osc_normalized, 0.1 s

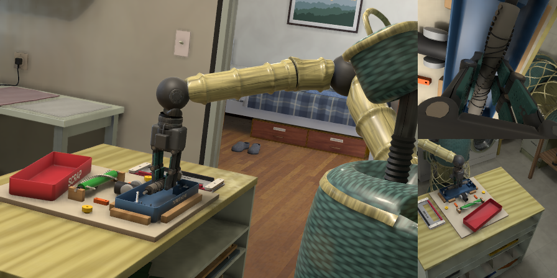R 708 1 86, 0 0 -100, -90 -43 0, 25. Camera -547 1063 575, 70 -68 -22, -67 -73 11

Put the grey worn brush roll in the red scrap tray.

[0.096, 0.057, 0.051, -0.005, 0.002, 0.038, 1.00]
